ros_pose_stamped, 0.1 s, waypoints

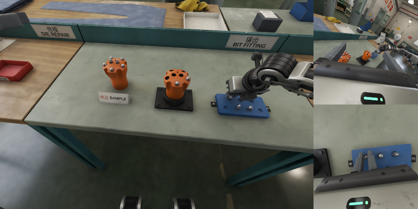R 490 -271 40, 42 1 -91, 3 -100 0, 13. L 411 294 329, 56 -82 -7, -78 -56 27, 110. Base. Camera 115 3 450, 61 2 -79, 4 -100 0
right_pose: {position: {x: 0.4898, y: -0.2713, z: 0.0404}, orientation: {x: -0.976, y: -0.017, z: -0.216, w: 0.004}}
right_gripper: {position: 0.0131}
left_pose: {position: {x: 0.4108, y: 0.2936, z: 0.3293}, orientation: {x: 0.687, y: -0.250, z: 0.555, w: 0.396}}
left_gripper: {position: 0.1100}
base: {forward: 0.0000, left: 0.0000, turn_left: 0.000}

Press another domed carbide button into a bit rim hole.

right_pose: {position: {x: 0.4898, y: -0.2713, z: 0.0544}, orientation: {x: -0.976, y: -0.017, z: -0.216, w: 0.003}}
right_gripper: {position: 0.0105}
left_pose: {position: {x: 0.4108, y: 0.2935, z: 0.3294}, orientation: {x: 0.687, y: -0.250, z: 0.555, w: 0.396}}
base: {forward: 0.0001, left: 0.0000, turn_left: 0.000}
